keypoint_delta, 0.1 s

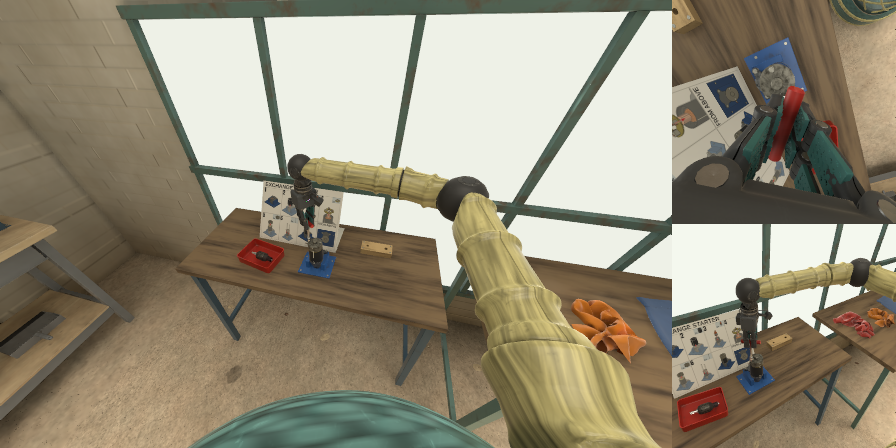R -115 563 683, 0 100 0, -80 0 -60, 14. Camera 830, 0 64 77, 100 0 0

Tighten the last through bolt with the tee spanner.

R500501502491501482507500515
